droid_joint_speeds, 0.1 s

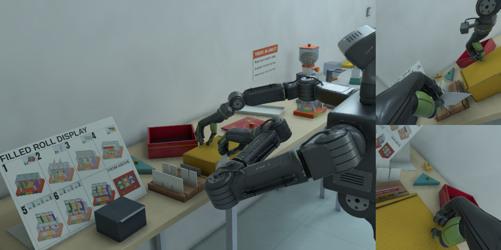R joints 91 25 -101 64 89 -35 19, 680 -80 91, 8 18 -98, 90 41 15, 13, tips 15 33 124, 21 61 126, 4 61 125, -12 61 122, -27 63 110. L joints 64 30 -71 137 5 -113 78, 453 91 161, 49 5 -87, -86 -10 -50, 0, tips 14 -42 123, 22 -56 123, 4 -57 122, -12 -58 120, -27 -63 110. Torso joints 368. Base. Camera -253 1196 740, 59 -74 -34, -79 -61 -5

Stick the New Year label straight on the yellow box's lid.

[0.04, 0.00, 0.02, 0.01, 0.01, -0.05, 0.00, 0.85, 0.000, 0.000, 0.000, 0.000, 0.000, 0.000, 0.000, 0.000, 0.000, 0.000, 0.000, 0.000, 0.000, 0.000, 0.000, 0.07, -0.17, -0.21, -0.16, -0.35, -0.06, 0.01, 1.00, 0.000, 0.000, 0.000, 0.000, 0.000, 0.000, 0.000, 0.000, 0.000, 0.000, 0.000, 0.000, 0.000, 0.000, 0.000, 0.000, 0.000, 0.000, 0.00]
